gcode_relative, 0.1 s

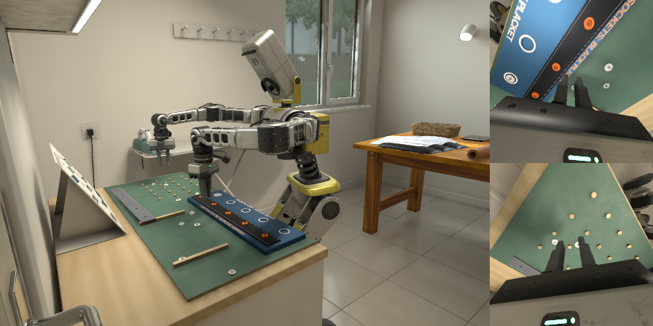R 570 -230 900, 0 0 -100, -99 16 0, 27. L 420 212 883, 0 0 -100, 68 73 0, 14. Base. Camera 503 1207 1245, -21 -94 -25, -97 23 -4

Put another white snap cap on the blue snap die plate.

T2 G91 G1 X8.1 Y21.0 Z0.2 A0.2 B0.0 C-2.0 S13.7
